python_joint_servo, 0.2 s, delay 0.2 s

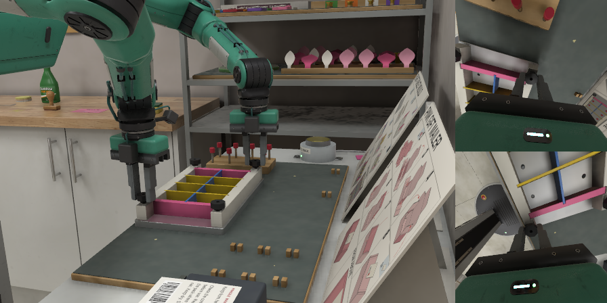R joints 81 2 -122 111 -112 65 -143, 332 60 898, 0 0 -100, 98 -18 0, 26. L joints 59 61 -88 107 67 -71 147, 491 339 900, 0 0 -100, 99 11 0, 26. Torso joints 789. Base. Camera 800 -799 1231, -31 92 -25, 95 31 -4
right.servo_j([1.406, 0.030, -2.123, 1.936, -1.959, 1.127, -2.492])
right.gripper.move(0.026)
left.servo_j([1.025, 1.067, -1.536, 1.874, 1.167, -1.234, 2.558])
left.gripper.move(0.026)
torso.move(0.789)
base.move(0.000, 0.000, 0.000)

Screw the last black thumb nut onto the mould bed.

right.servo_j([1.288, 0.091, -2.013, 1.930, -2.021, 1.257, -1.677])
right.gripper.move(0.000)
left.servo_j([1.092, 1.063, -1.622, 1.867, 1.190, -1.199, 1.670])
left.gripper.move(0.000)
torso.move(0.788)
